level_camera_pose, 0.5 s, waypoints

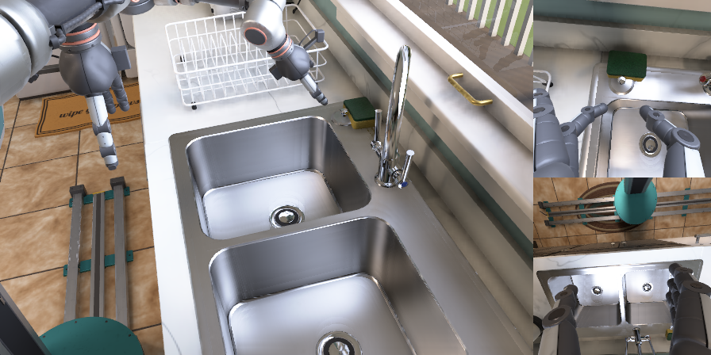R -273 439 618, 0 100 0, -24 0 97, 126, tips 0 -75 145, 23 74 147, 0 74 147, -23 74 147. L 87 639 1018, 54 83 13, 24 0 -97, 45, tips 0 35 145, 23 -100 131, 0 -29 146, -23 -100 131. Camera 1660, -4 67 74, 100 6 0
R432610405500600500476500597126t500500500i500500500m500500500r500500500 L522660504554583513524500403045t500500500i500500500m500500500r500500500

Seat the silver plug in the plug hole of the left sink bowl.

L533666508561578515525500403045t500497500i500497497m500499501r500497497
